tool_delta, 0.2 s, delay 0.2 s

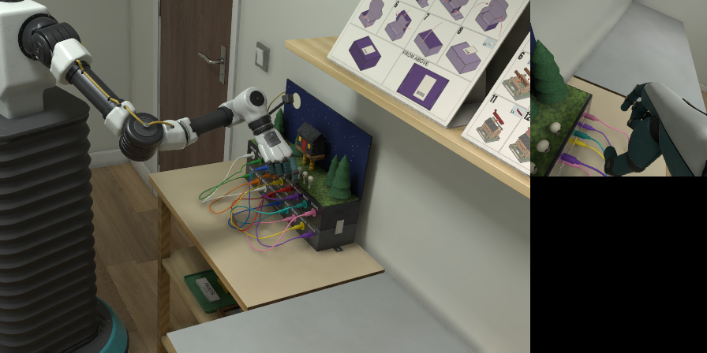R 131 849 1602, 29 94 15, 44 0 -90, 39, tips 14 10 115, 15 84 116, 6 44 74, -10 40 66, -21 40 59. Base. Camera 1067, 4 47 88, 100 -8 0

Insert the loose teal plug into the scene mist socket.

R500501497500500500501t501500500i500500500m499500500r500500500l500500500 B500500500
